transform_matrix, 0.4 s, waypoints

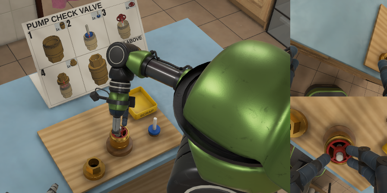R 578 -90 109, -1 -1 -100, 56 -83 0, 25, tips 0 -22 146, 12 20 146, -12 21 146. L 534 256 100, 53 -27 -81, 6 -93 35, 126, tips 0 75 145, 12 -74 147, -12 -74 147. Camera -38 517 1128, 46 -53 -71, -73 -68 4
right matrix: 0.826 0.564 -0.006 0.578 0.564 -0.826 -0.008 -0.090 -0.010 0.003 -1.000 0.109; gripper: 0.025; thumb: 0.000 -0.022 0.146; index: 0.012 0.020 0.146; middle: -0.012 0.021 0.146
left matrix: 0.849 0.061 0.525 0.534 0.233 -0.935 -0.269 0.256 0.475 0.350 -0.807 0.100; gripper: 0.126; thumb: 0.000 0.075 0.145; index: 0.012 -0.074 0.147; middle: -0.012 -0.074 0.147

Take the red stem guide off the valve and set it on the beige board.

right matrix: 0.831 0.556 -0.003 0.577 0.556 -0.831 -0.005 -0.091 -0.005 0.002 -1.000 0.102; gripper: 0.024; thumb: 0.000 -0.020 0.146; index: 0.012 0.019 0.146; middle: -0.012 0.019 0.146
left matrix: 0.848 0.060 0.526 0.534 0.233 -0.935 -0.268 0.256 0.476 0.350 -0.807 0.100
